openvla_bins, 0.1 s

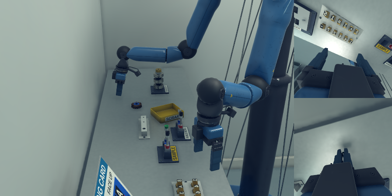R -151 -28 1726, -15 90 42, 3 -42 91, 9. L 184 182 996, 2 91 42, -33 -39 86, 94. Base. Camera 735, -2 -91 -42

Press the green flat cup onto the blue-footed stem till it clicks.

139 128 113 128 118 124 0 128 128 128 128 128 128 255 128 128 128
